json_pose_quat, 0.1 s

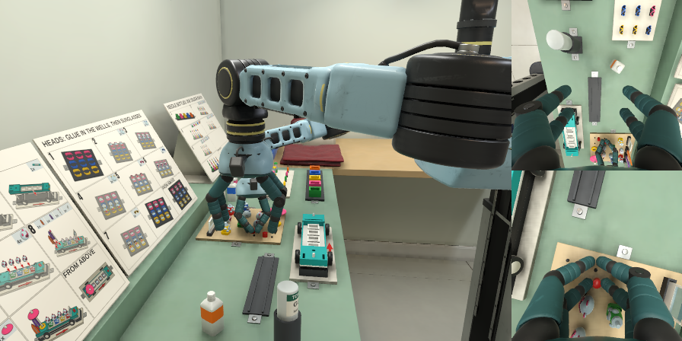R 503 -72 30, -9 34 -94, 96 27 0, 0, tips 19 -10 130, 19 7 129, -19 13 131, -19 -13 131. L 453 258 202, 0 0 -100, 100 2 0, 69, tips 19 43 131, 19 -43 131, -19 -43 131, -19 43 131. Base. Camera 345 814 450, 16 -95 -28, -99 -16 -1
{"right": {"position": [0.503, -0.072, 0.030], "rotation": [0.140, -0.595, -0.784, -0.107], "gripper": 0.000, "thumb": [0.019, -0.010, 0.130], "index": [0.019, 0.007, 0.129], "middle": [-0.019, 0.013, 0.131], "ring": [-0.019, -0.013, 0.131]}, "left": {"position": [0.453, 0.258, 0.202], "rotation": [0.001, 0.700, 0.714, -0.001], "gripper": 0.069, "thumb": [0.019, 0.043, 0.131], "index": [0.019, -0.043, 0.131], "middle": [-0.019, -0.043, 0.131], "ring": [-0.019, 0.043, 0.131]}, "base": [0.000, 0.000, 0.000]}

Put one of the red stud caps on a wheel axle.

{"right": {"position": [0.497, -0.073, 0.047], "gripper": 0.007, "thumb": [0.019, -0.012, 0.132], "index": [0.019, 0.012, 0.132], "middle": [-0.019, 0.011, 0.132], "ring": [-0.019, -0.012, 0.131]}, "left": {"rotation": [0.000, 0.700, 0.714, -0.001], "gripper": 0.070, "index": [0.019, -0.042, 0.131]}}
